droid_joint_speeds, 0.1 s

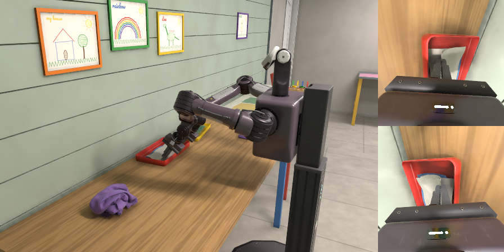R joints 104 26 -121 89 -47 -17 56, 649 -99 817, 57 7 -82, -81 -10 -57, 3. L joints 108 18 -124 92 -55 -19 79, 624 95 817, 57 7 -82, 81 10 57, 2. Torso joints 611. Base. Camera -290 1354 1486, 49 -82 -31, -86 -52 0

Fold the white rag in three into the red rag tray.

[0.02, 0.00, 0.02, 0.01, -0.03, 0.01, 0.01, 0.88, 0.01, 0.01, 0.01, 0.01, -0.01, 0.01, 0.00, 0.87, 0.000, 0.000, 0.000, 0.00]
